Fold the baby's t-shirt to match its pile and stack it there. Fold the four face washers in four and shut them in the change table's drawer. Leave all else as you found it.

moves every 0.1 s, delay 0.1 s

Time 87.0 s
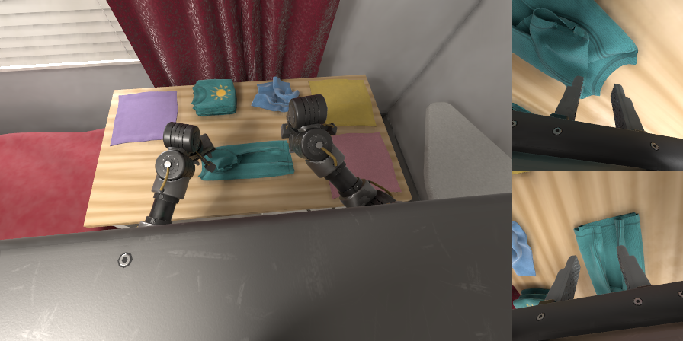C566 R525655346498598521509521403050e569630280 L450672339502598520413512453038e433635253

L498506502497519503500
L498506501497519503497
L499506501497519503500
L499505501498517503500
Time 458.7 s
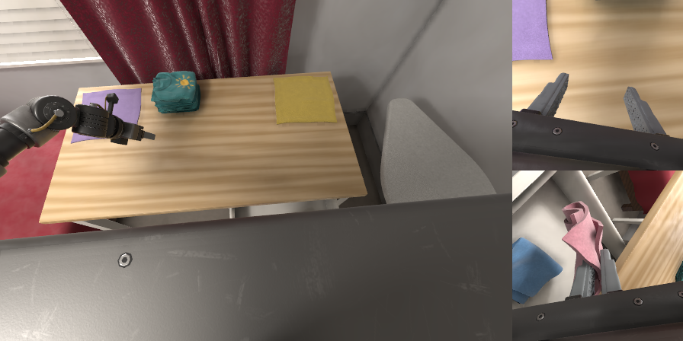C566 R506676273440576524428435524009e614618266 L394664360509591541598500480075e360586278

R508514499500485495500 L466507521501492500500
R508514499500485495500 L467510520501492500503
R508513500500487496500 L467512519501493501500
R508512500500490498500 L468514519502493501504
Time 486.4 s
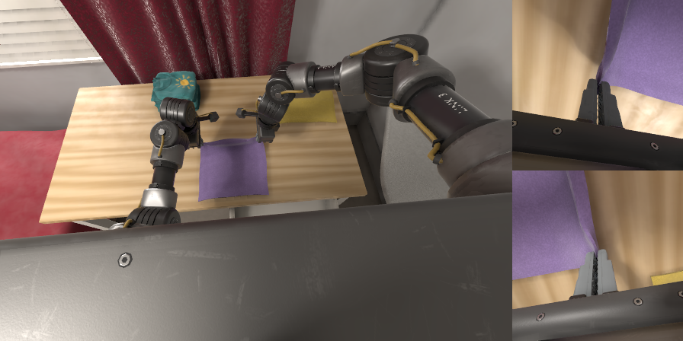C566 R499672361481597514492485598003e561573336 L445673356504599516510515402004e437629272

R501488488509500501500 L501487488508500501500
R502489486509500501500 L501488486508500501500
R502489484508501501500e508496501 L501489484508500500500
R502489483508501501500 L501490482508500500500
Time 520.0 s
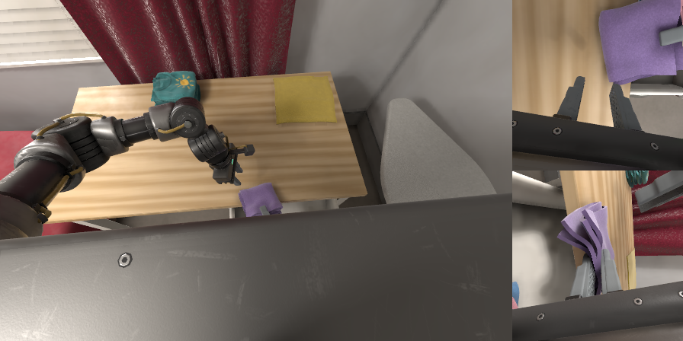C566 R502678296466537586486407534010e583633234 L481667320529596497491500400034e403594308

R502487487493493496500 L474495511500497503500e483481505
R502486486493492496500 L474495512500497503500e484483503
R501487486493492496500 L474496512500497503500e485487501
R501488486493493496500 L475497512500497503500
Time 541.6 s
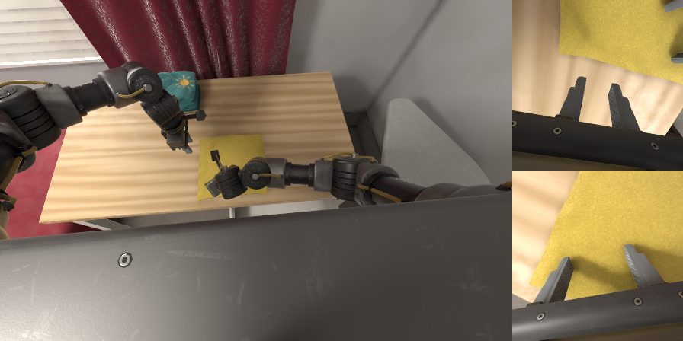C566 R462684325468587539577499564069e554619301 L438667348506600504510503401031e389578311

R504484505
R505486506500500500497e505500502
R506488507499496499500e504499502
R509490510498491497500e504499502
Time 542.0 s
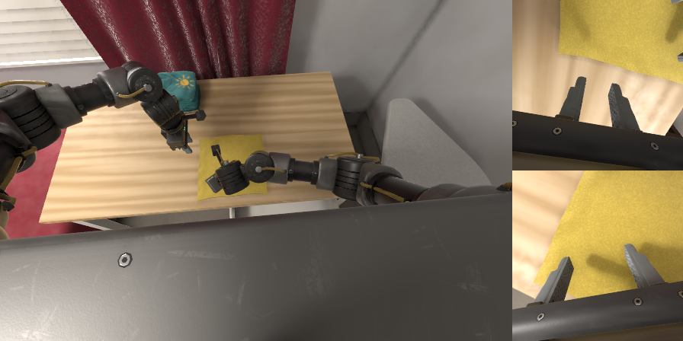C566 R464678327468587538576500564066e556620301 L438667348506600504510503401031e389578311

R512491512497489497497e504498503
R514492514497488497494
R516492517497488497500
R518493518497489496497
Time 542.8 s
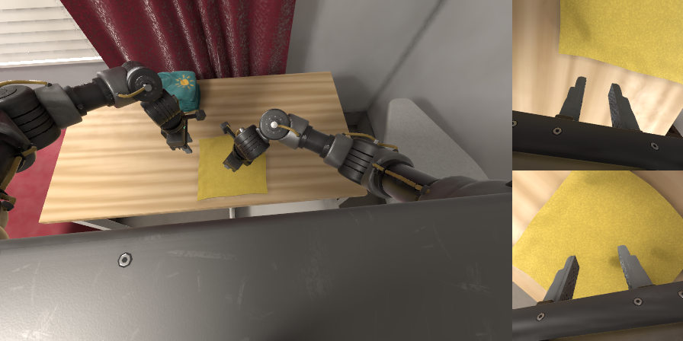C566 R476672340467592522553499585053e561614308 L438667348506600504510503401031e389578311

R518497520497489497500 L503503507
R516498519497488497497 L506506514499500500500
R515499520498488496500 L507507518498500500500
R516500521498488496497 L508507518498500500500
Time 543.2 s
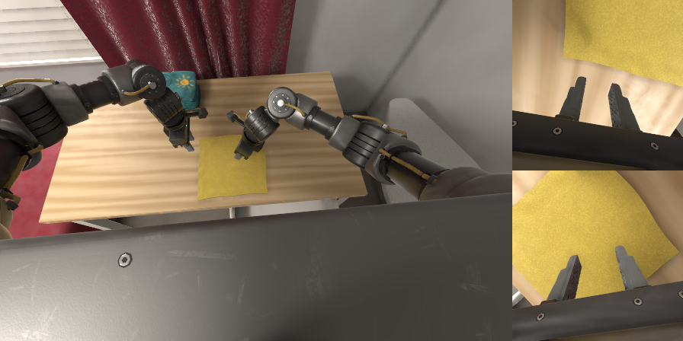C566 R483671348468594513538500593047e563608315 L440668352507600503510502401031e392578312

R515502521498489496500 L507507517498500500500
R515503523498489496497 L506507516
R514504523498488496500 L506507514499500500500
R515504524498488496497 L505508513498500501500
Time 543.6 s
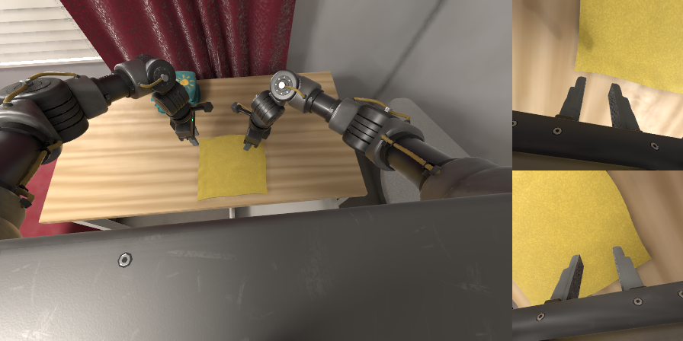C566 R489672357472596505522501597041e561601321 L442671359507600500510500400031e401578316

R514505523498489496500 L505508511
R514506522499489496497 L504508510498500500500
R511506519499489496500 L503508508
R509506515499488495497 L502507506499500500500
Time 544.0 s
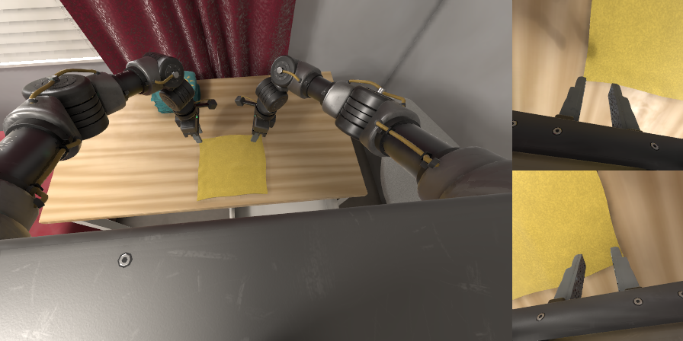C566 R495674366477597499506503600035e555593326 L444674363506600497510496401031e410579319

R506505511498488495500 L501507504499500501500
R504505507498489496500 L501507503
R502505504 L501508501499500500500
R501506502500498499500 L501508500
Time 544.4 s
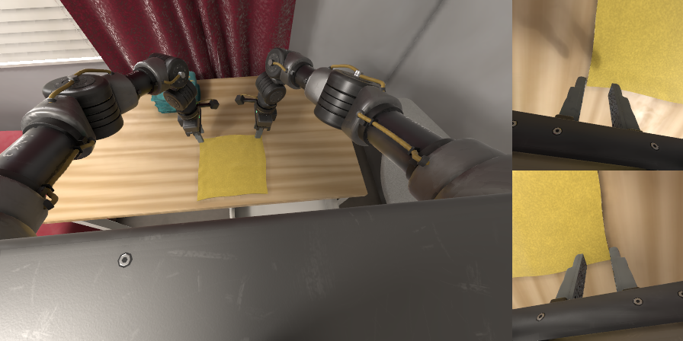C566 R497677370482598493491506599032e542585329 L445677365506600496510495401031e417580320

R501508500 L500508500
R501509500 L501507500
R499510499e480497494 L500507500
R499508500e481497493 L500507500
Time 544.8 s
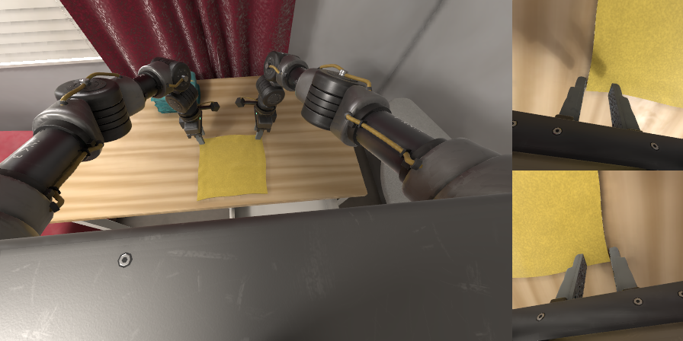C566 R497680370483598493490505599032e534583327 L445681365506600495510494401031e420581320

Re487501494
L500502500
R502500498
hold
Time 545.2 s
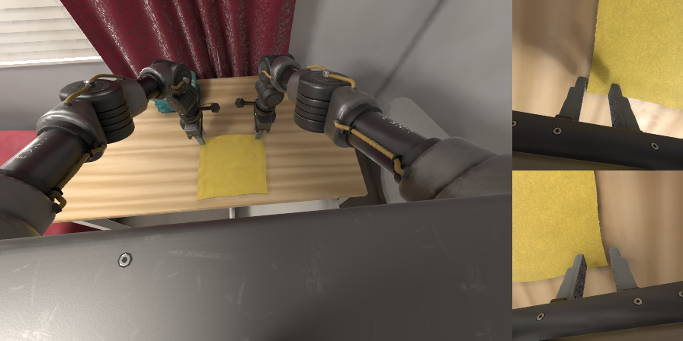C566 R497681370483598493490505599032e529582326 L445682365506600495510495401031e422582319

hold
hold
R500502501 L500502500
R500505500 L500505500
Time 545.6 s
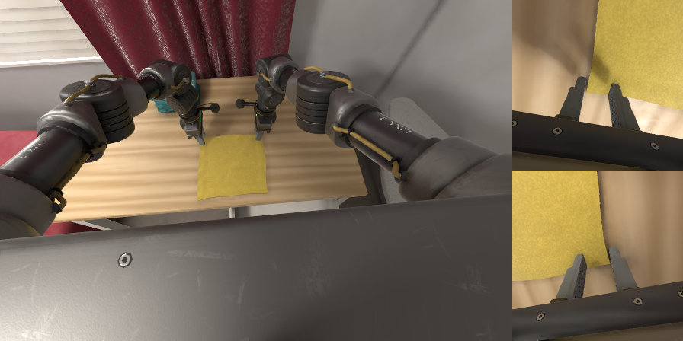C566 R497681370483598493491505599032e528583326 L445682365506600495510495401031e422582319

R500507499 L501507500
R500507499 L501507500
R500506500 L501506500
R500505500 L501505501
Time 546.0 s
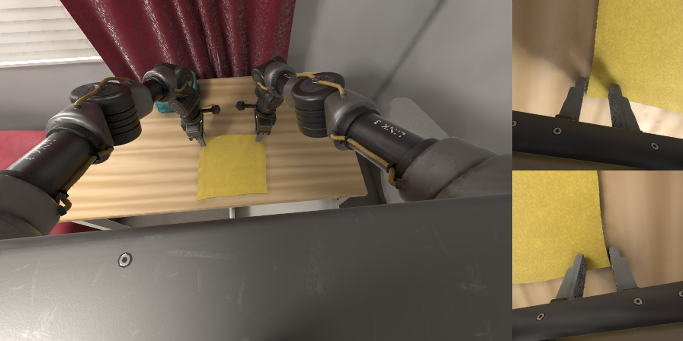C566 R497684370483598493491505599032e528584325 L445685365506600495510494401031e425584319

R500504500 L500503501
R500502500500500500495 L500502500500500500496
R500501500e503499501 L500502499
R500500499500500500490e508497504 L500502498500500500491
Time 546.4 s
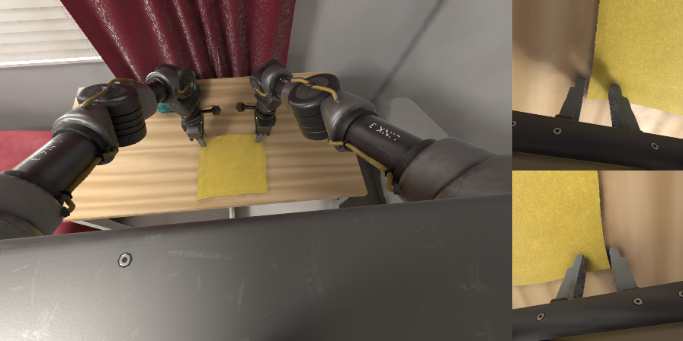C566 R497685370483598493490506599030e527585324 L445685366506600495510494401028e428584319

R501501499e512497506 L500502498
R501501498500500500495e512498506 L500502498500500500494
L500502497
R500501498500500500495 L500502497500500500495
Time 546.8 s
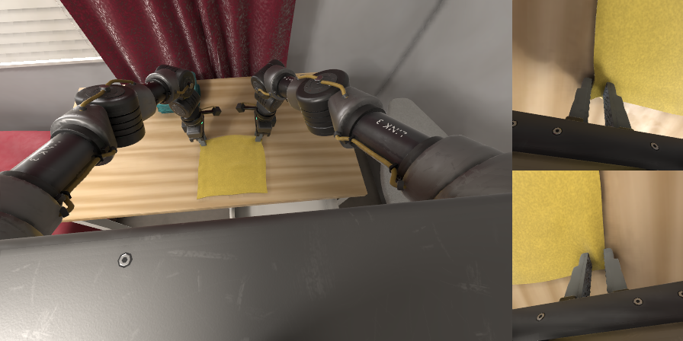C566 R498685370483598493490506599017e531584326 L445686365506600495510494401017e427585319

R500501498 L500502497
R500502497500500500496 L499502498500500500496
R501502497 L500502497
R501502497500500500497 L500502497500500501497
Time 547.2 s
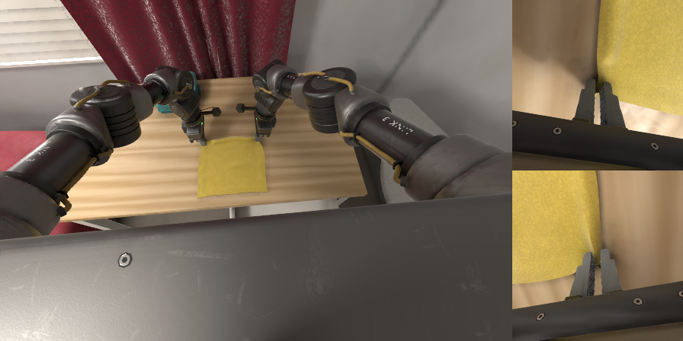C566 R497685369483598493491505599009e534584328 L445686364506600495510494401009e425585319

R501502497 L500502497
R501502497 L499503497
R501502497 L499503497
R501502497 L499502496
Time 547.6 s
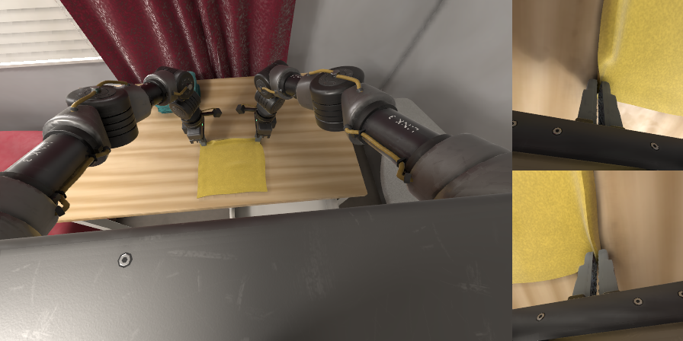C566 R498685368482598493490505599005e537584329 L445686363505600495510495401004e423585318

R501502498500500499500
R501501498
R501499498 L500500498
R501496498 L500497498
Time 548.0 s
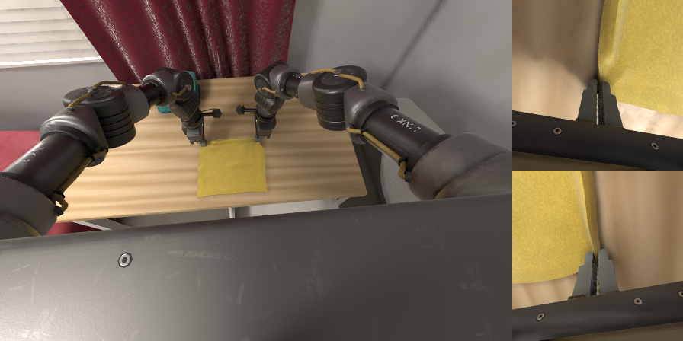C566 R498685367483598494491505599005e539584329 L445686363506600495510495401004e422585318

R501494498 L500494498
R500492498 L499492498
R501492499 L499492498
R501492499 L499493498
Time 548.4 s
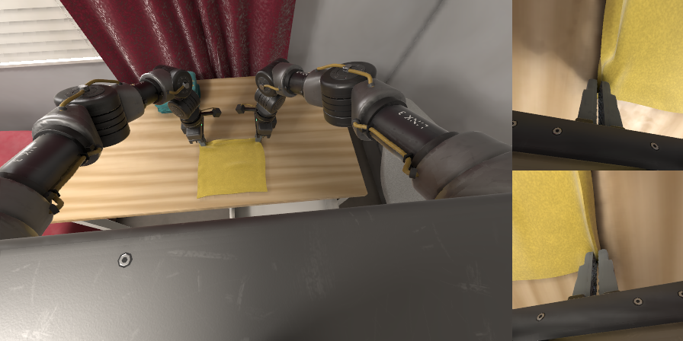C566 R498683366483598493491505599005e542582330 L445683362506600495510495401004e419584318

R501495499 L500495499
hold
hold
hold
R500493497504500500500 L499493497504500500500
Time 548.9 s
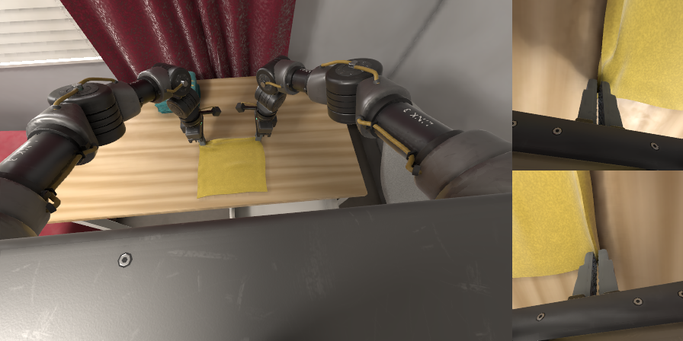C566 R498681366483598493491505599005e544581331 L446682361505600495510495401004e417583318

R500486494508500501500 L500485494508500501500
R501480493511500501500 L500480492511500501500
R502481491511501501500 L501480491511500501500
R501483490510501501500 L500483490510500501500e471495492
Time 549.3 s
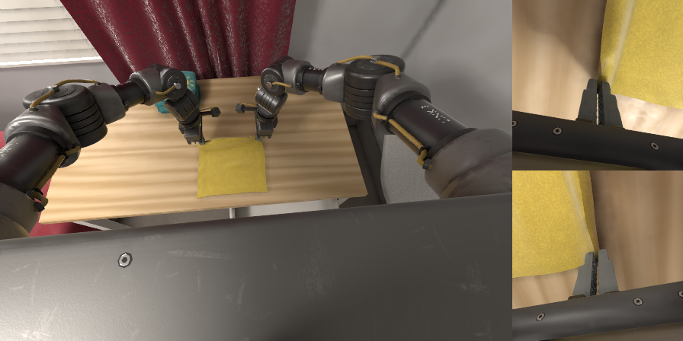C566 R498677364483598502491496599005e556580333 L446677360505600504510504401004e406582316

R501485490510501501500 L500485489510500501500e474495492
R501486490510501501500 L500486489510500501500
R501487488510500501500 L500487487510499500500
R501488486509500501500 L501488486510499500500
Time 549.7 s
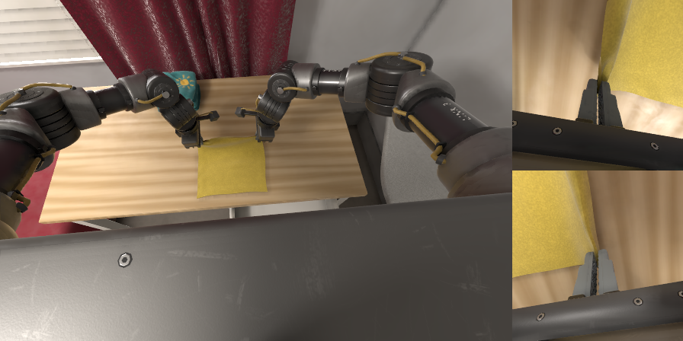C566 R498670361481597517492482598005e566579334 L446670356503598519510518402004e395581312

R502489484509501501500 L501489484509500501500
R502490483508501501500 L501490483508500501500
R502491482508501501500 L501491482508500501500
R501492481508501501500 L501492481508500501500
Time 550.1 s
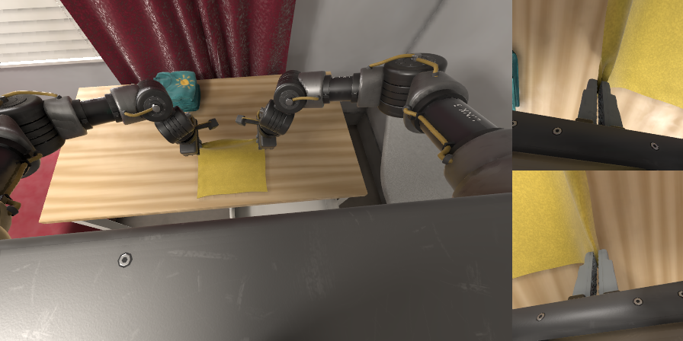C566 R499665355480594529493469595005e572579333 L446666350503595531510531405004e389581309

R502493480508501500500 L501493479508500501500
R502494480508500500500e500503498 L500494479508500501500
R501496481507500501500e499504498 L500496480507500501500
R502500481506500500500 L501500480506500501500
